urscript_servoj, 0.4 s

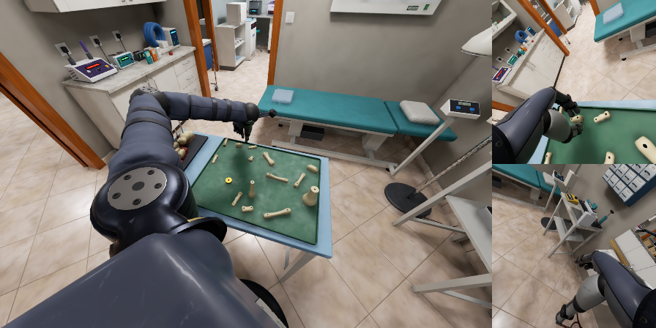R joints 40 124 -41 121 100 -45 23, 384 -492 285, 0 0 -100, 99 -17 0, 96, tips 15 -12 123, 21 106 124, 4 106 125, -13 107 122, -28 104 102. L joints 87 77 -104 95 49 -74 97, 504 557 82, 0 0 -100, -39 -92 0, 18, tips 15 -31 124, 23 -63 126, 7 -63 125, -10 -40 65, -21 -39 59. Torso joints 721. Base. Head 51 48. Camera 101 61 591, 43 52 -74, 77 -63 0
servoj([0.7024, 2.1603, -0.7237, 2.1123, 1.7460, -0.7916, 0.4014]) # right
rq_move(0) # right
set_thumb([0.015, -0.012, 0.123]) # right
set_index([0.021, 0.106, 0.124]) # right
set_middle([0.004, 0.106, 0.125]) # right
set_ring([-0.013, 0.107, 0.122]) # right
set_little([-0.028, 0.104, 0.102]) # right
servoj([1.5133, 1.3414, -1.8206, 1.6605, 0.8520, -1.2898, 1.6968]) # left
rq_move(208) # left
set_thumb([0.015, -0.031, 0.124]) # left
set_index([0.023, -0.063, 0.126]) # left
set_middle([0.007, -0.063, 0.125]) # left
set_ring([-0.010, -0.040, 0.065]) # left
set_little([-0.021, -0.039, 0.059]) # left
set_torso([0.721])
set_base([0.000, 0.000, 0.0000])
set_head([0.8837, 0.8307])

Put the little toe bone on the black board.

servoj([0.7038, 2.1614, -0.7266, 2.1140, 1.7461, -0.7899, 0.4009]) # right
servoj([1.4445, 1.2291, -1.8303, 1.5484, 0.8391, -1.1810, 1.6890]) # left
rq_move(209) # left
set_middle([0.006, -0.064, 0.125]) # left
set_ring([-0.010, -0.040, 0.066]) # left
set_base([0.000, 0.000, 0.0003])
set_head([0.8821, 0.8308])
